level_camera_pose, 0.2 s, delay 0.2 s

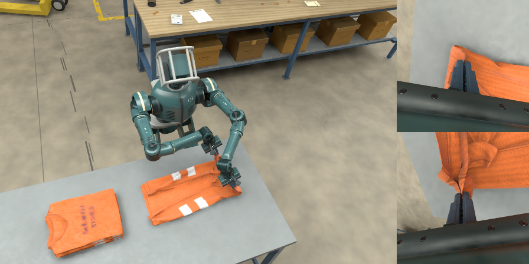R 242 1494 1107, 41 91 5, -84 40 -38, 3. L 331 1496 891, 39 92 0, -85 36 -38, 2. Base. Camera 2407, 7 76 64, 100 -9 0
R561873527541591505416540462003 L583874473539592500415536462002 B500500500

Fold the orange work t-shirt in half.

R561874527541591506416540462001 L583874473539592500415536462001 B500470500
